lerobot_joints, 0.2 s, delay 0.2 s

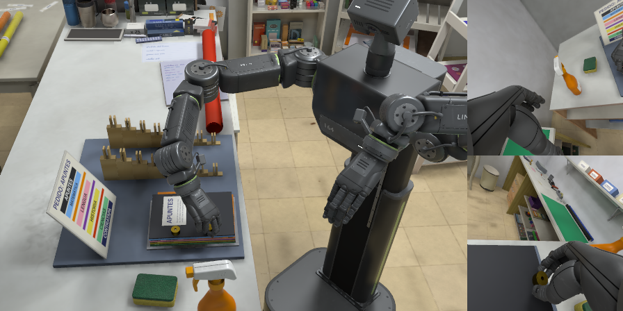R joints 90 31 -96 76 123 -62 -59, 558 -68 63, 0 0 -100, -7 100 0, 17, tips 12 24 105, 20 54 106, 5 54 105, -8 34 55, -18 33 50. L joints -10 130 38 121 106 -64 55, 443 222 306, 0 0 -100, -100 0 0, 81, tips 13 10 103, 18 -89 104, 3 -90 105, -11 -90 102, -24 -88 86. Torso joints 801. Base. Camera 1039 564 990, -50 -56 -66, -75 66 1
{"right_j1.pos": 90.5, "right_j2.pos": 31.4, "right_j3.pos": -96.4, "right_j4.pos": 75.8, "right_j5.pos": 122.9, "right_j6.pos": -62.1, "right_j7.pos": -59.0, "right_grip.pos": 22, "right_thumb_x.pos": 12.3, "right_thumb_y.pos": 24.2, "right_thumb_z.pos": 104.9, "right_index_x.pos": 20.1, "right_index_y.pos": 54.2, "right_index_z.pos": 105.8, "right_middle_x.pos": 4.9, "right_middle_y.pos": 54.1, "right_middle_z.pos": 105.5, "right_ring_x.pos": -8.5, "right_ring_y.pos": 33.6, "right_ring_z.pos": 55.4, "right_little_x.pos": -17.8, "right_little_y.pos": 33.0, "right_little_z.pos": 49.5, "left_j1.pos": -9.7, "left_j2.pos": 130.1, "left_j3.pos": 37.8, "left_j4.pos": 120.7, "left_j5.pos": 106.1, "left_j6.pos": -63.6, "left_j7.pos": 54.6, "left_grip.pos": 100, "left_thumb_x.pos": 12.6, "left_thumb_y.pos": 10.3, "left_thumb_z.pos": 103.3, "left_index_x.pos": 17.8, "left_index_y.pos": -89.0, "left_index_z.pos": 104.3, "left_middle_x.pos": 3.4, "left_middle_y.pos": -89.5, "left_middle_z.pos": 105.2, "left_ring_x.pos": -10.6, "left_ring_y.pos": -90.1, "left_ring_z.pos": 102.1, "left_little_x.pos": -23.7, "left_little_y.pos": -87.9, "left_little_z.pos": 85.7, "t1.pos": 801.0, "forward.pos": 0.0, "left.pos": 0.0, "turn_left.pos": 0.0}

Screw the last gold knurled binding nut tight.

{"right_j1.pos": 104.2, "right_j2.pos": 35.8, "right_j3.pos": -115.8, "right_j4.pos": 97.4, "right_j5.pos": 91.9, "right_j6.pos": -35.6, "right_j7.pos": 12.3, "right_grip.pos": 1, "right_thumb_x.pos": 14.2, "right_thumb_y.pos": 35.6, "right_thumb_z.pos": 101.5, "right_index_x.pos": 19.1, "right_index_y.pos": 48.2, "right_index_z.pos": 103.7, "right_middle_x.pos": 4.9, "right_middle_y.pos": 49.8, "right_middle_z.pos": 103.0, "right_ring_x.pos": -8.4, "right_ring_y.pos": 33.7, "right_ring_z.pos": 52.4, "right_little_x.pos": -17.4, "right_little_y.pos": 32.9, "right_little_z.pos": 47.1, "left_j1.pos": -10.0, "left_j2.pos": 130.1, "left_j3.pos": 37.5, "left_j4.pos": 120.9, "left_j5.pos": 105.7, "left_j6.pos": -63.2, "left_j7.pos": 54.9, "left_grip.pos": 100, "left_thumb_x.pos": 12.6, "left_thumb_y.pos": 10.3, "left_thumb_z.pos": 103.3, "left_index_x.pos": 17.8, "left_index_y.pos": -89.0, "left_index_z.pos": 104.3, "left_middle_x.pos": 3.4, "left_middle_y.pos": -89.5, "left_middle_z.pos": 105.2, "left_ring_x.pos": -10.6, "left_ring_y.pos": -90.1, "left_ring_z.pos": 102.1, "left_little_x.pos": -23.7, "left_little_y.pos": -87.9, "left_little_z.pos": 85.7, "t1.pos": 803.6, "forward.pos": 0.0, "left.pos": 0.1, "turn_left.pos": 0.0}
